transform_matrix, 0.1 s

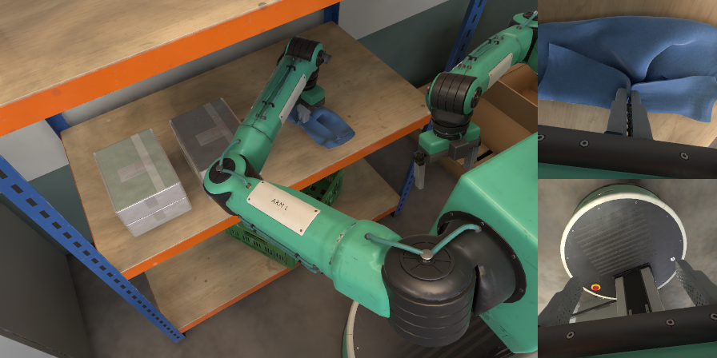R 283 -69 688, -25 -1 -97, -20 -98 7, 110. L 654 67 632, 0 0 -100, -99 -17 0, 3. Camera 5 480 1412, 54 -23 -81, -49 -87 -7
right matrix: 0.947 -0.200 -0.252 0.283 -0.211 -0.977 -0.014 -0.069 -0.244 0.066 -0.968 0.688; gripper: 0.110
left matrix: 0.166 -0.986 0.004 0.654 -0.986 -0.166 -0.002 0.067 0.002 -0.004 -1.000 0.632; gripper: 0.003

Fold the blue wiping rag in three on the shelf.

right matrix: 0.947 -0.200 -0.252 0.283 -0.210 -0.978 -0.012 -0.069 -0.244 0.064 -0.968 0.688
left matrix: 0.167 -0.986 0.003 0.655 -0.986 -0.167 -0.001 0.063 0.002 -0.003 -1.000 0.652; gripper: 0.000
